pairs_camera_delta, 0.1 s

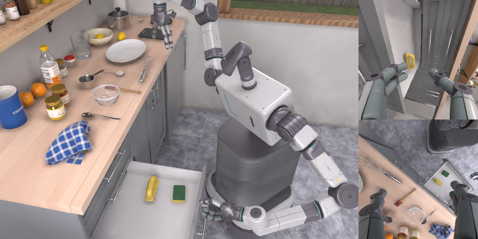R -88 -388 1461, 0 79 61, 54 51 -66, 126, tips 0 -75 146, 12 74 147, -12 74 147. L 110 389 1323, -88 -5 47, -23 -83 -51, 43, tips 0 30 145, 12 -29 147, -12 -29 147. Camera 1312, 0 -79 -61

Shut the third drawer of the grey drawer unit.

R: position x=+0 y=+0 z=+0 rotation rx=+0.0 ry=-0.1 rz=+0.1 | L: position x=+48 y=+25 z=+10 rotation rx=-0.2 ry=-1.4 rz=-2.7 grip=+1 thumb thumb_x=+0 thumb_y=+1 thumb_z=+0 index index_x=+0 index_y=-1 index_z=+0 middle middle_x=+0 middle_y=-1 middle_z=+0
